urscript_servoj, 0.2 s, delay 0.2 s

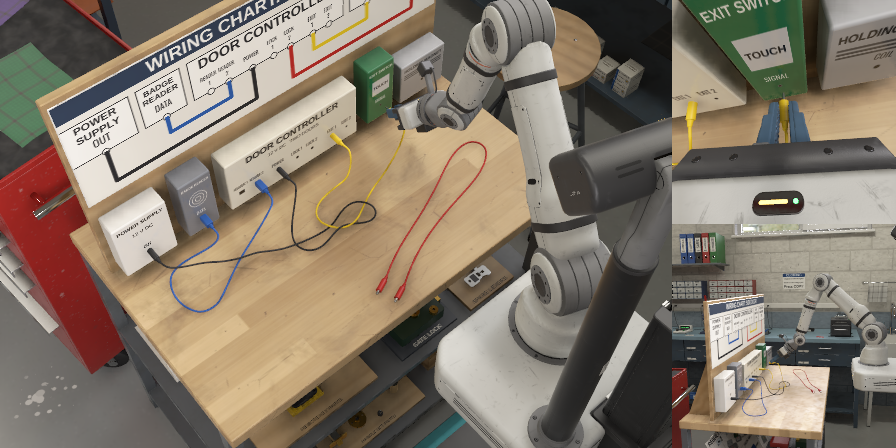R joints 21 42 119 -35 -33 -156, 655 -153 89, 77 4 -64, -5 -99 -13, 11. Torso joints 580. Base. Camera -303 753 1517, 46 -35 -81, -63 -77 -3
servoj([0.3661, 0.7393, 2.0703, -0.6092, -0.5839, -2.7271])
rq_move(230)
set_torso([0.580])
set_base([0.000, 0.000, 0.0000])

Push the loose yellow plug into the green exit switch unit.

servoj([0.3696, 0.7625, 2.0653, -0.6064, -0.6413, -2.7862])
rq_move(255)
set_base([0.000, 0.000, 0.0001])
